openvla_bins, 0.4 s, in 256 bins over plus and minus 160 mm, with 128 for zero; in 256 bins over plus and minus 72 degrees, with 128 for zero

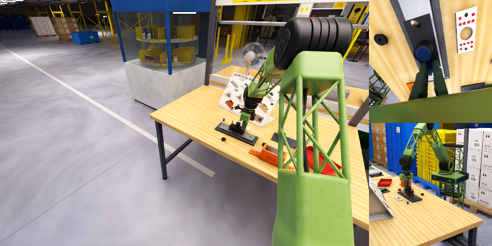R 378 42 992, 0 81 58, 62 -46 64, 13. Base. Camera 666, 0 -82 -58

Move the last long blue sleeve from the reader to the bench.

128 121 123 128 128 128 20 128 128 128
